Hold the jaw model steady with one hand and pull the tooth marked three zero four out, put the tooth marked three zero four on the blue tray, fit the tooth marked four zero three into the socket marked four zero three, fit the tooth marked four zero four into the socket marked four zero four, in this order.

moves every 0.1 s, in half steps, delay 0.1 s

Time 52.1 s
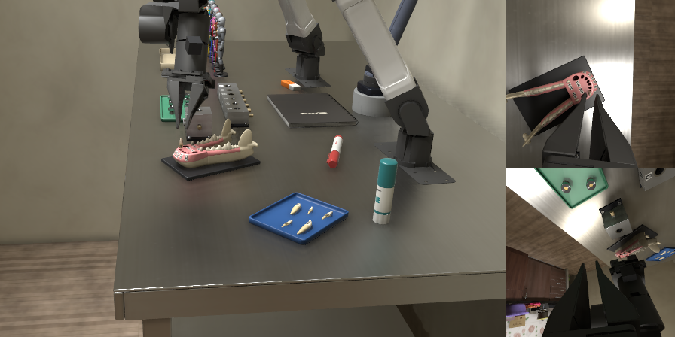C523 R465570557487578439598501480014 L473591500494593463400496507012

L496498501534514498500
L496502501528510499500
L496506501518508499500
L498506498510506500500
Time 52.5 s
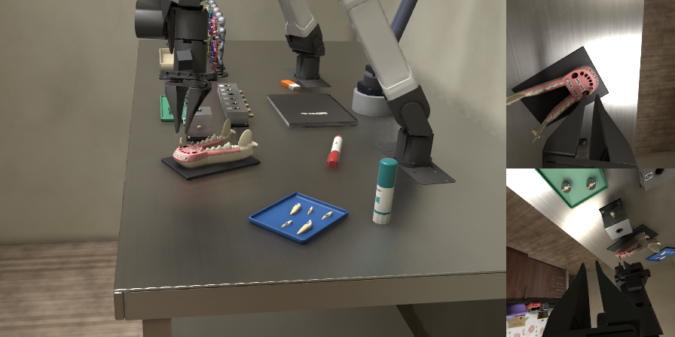C523 R465570557487578439598501480014 L473593500495598481401498513012

L498504498
L500504500504500501500
L502502500
hold
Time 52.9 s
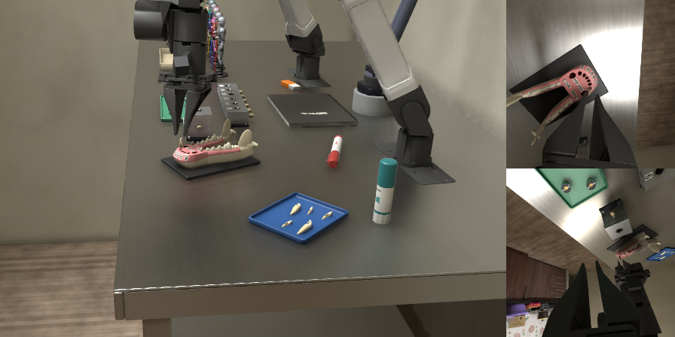C523 R465570557487578439598501480014 L473594500495599484401497515012

hold
L502502500500502500500
L504504499500506500500
L504504497500508498500
L504504497500510498500
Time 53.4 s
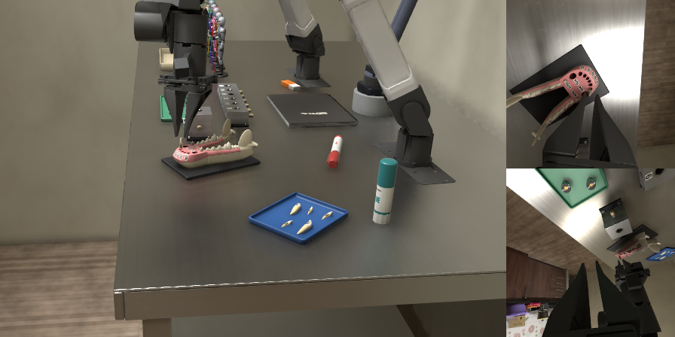C523 R465570557487578439598501480014 L473595500496599484401498517012

L502504498500508498500
L504506497500506498500
L501502496
L501504496
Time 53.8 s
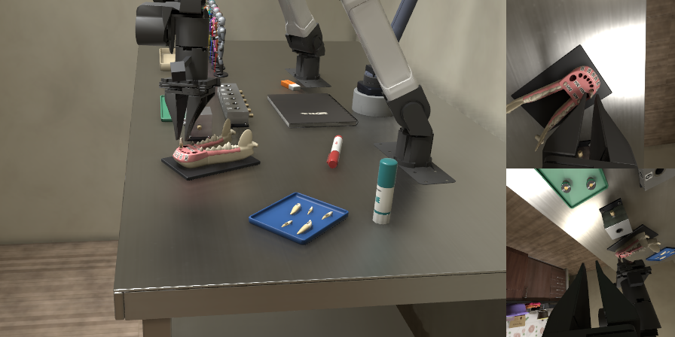C523 R465570557487578439598501480014 L473596500497599484402500522012

hold
hold
L502500498500500500497
L502500498500500500497
